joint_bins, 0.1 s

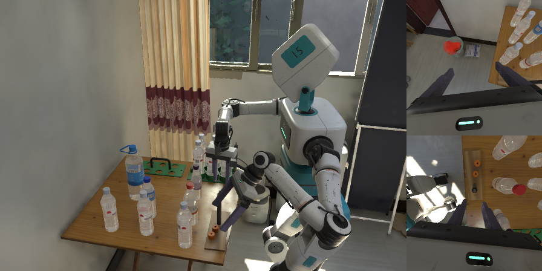R joints 86 9 -82 93 -94 98 15, 413 19 926, 0 -1 -100, 93 -37 0, 46. L joints 24 76 -5 137 -115 94 55, 432 362 1009, 57 10 -82, 17 -98 0, 128. Torso joints 342. Base. Camera 484 1401 1876, 1 -89 -46, -100 0 -1

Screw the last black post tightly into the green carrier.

126 124 125 123 125 125 118 91 128 128 128 128 128 128 128 255 128 128 128 128
